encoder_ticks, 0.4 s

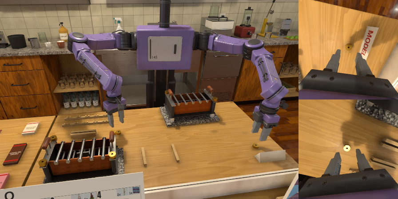R joints 105 53 59 102 72 82 -16, 503 -259 78, 0 0 -100, 61 -79 0, 44. L joints 93 48 70 64 -54 -90 -41, 607 388 79, 0 0 -100, 99 13 0, 44. Torso joints 750. Base. Camera 1268 -112 636, -87 1 -49, 2 100 0
3243,2651,2714,3209,2864,2982,1871,44,3111,2590,2841,2776,1438,1030,1576,44,750,0,0,2048

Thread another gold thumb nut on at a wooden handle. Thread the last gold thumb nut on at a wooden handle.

3180,2628,2703,3188,2845,2916,1920,44,3051,2565,2837,2733,1409,1097,1536,44,749,0,0,2048
